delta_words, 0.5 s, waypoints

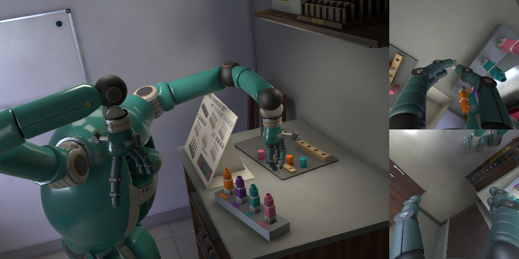R -222 487 920, 0 100 0, 38 0 93, 126, tips 0 -75 146, 12 74 147, -12 74 147. L 173 684 1292, 0 100 0, -55 0 -84, 9, tips 0 10 145, 12 -10 146, -12 -21 146. Base. Camera 832, -5 37 93, 99 14 0

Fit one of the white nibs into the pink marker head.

R right 0 tipaway 0 L left 42 up 34 near 109 ccw 19 close 9t500497499i500505498m500500500 B500500500
